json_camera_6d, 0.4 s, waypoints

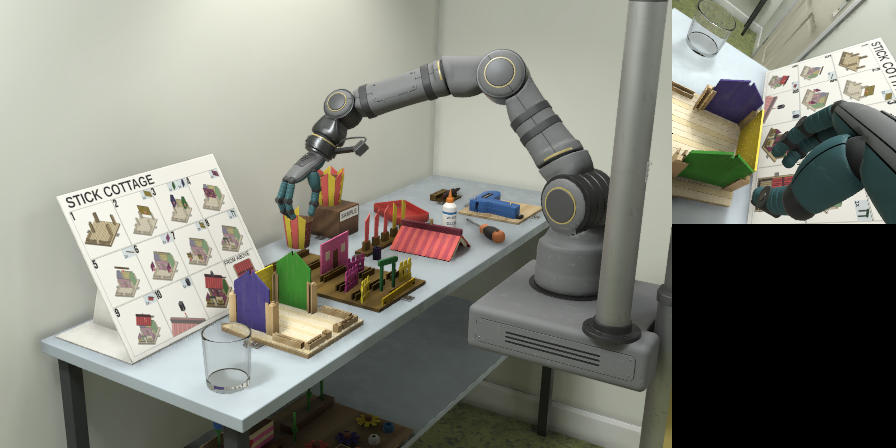R -67 -24 1624, 1 96 26, -85 15 -51, 30, tips 13 18 105, 18 60 105, 3 61 105. Base. Camera 653, 0 -95 -30
{"arm": {"position": [-0.067, -0.024, 1.624], "rotation": [0.527, 0.221, -0.821, -0.850, 0.147, -0.506], "gripper": 0.030, "thumb": [0.013, 0.018, 0.105], "index": [0.018, 0.060, 0.105], "middle": [0.003, 0.061, 0.105]}, "base": [0.000, 0.000, 0.000]}

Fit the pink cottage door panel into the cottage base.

{"arm": {"position": [-0.037, -0.017, 1.705], "rotation": [0.020, 0.284, -0.959, -1.000, -0.002, -0.022], "gripper": 0.030, "thumb": [0.013, 0.018, 0.105], "index": [0.018, 0.061, 0.106], "middle": [0.003, 0.062, 0.105]}, "base": [0.000, 0.000, 0.000]}
